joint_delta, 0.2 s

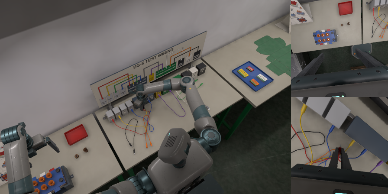R joints 86 27 -100 87 86 -78 34, 657 -134 81, -1 -1 -100, 44 -90 0, 10. L joints 0 125 18 91 126 -104 11, 428 551 542, 0 0 -100, 0 -100 0, 128. Torso joints 784. Base. Camera -138 263 1513, 50 -28 -82, -53 -85 -4

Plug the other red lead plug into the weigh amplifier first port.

R484477500446492514672490 L500499499502500501501500 T501 B500500500
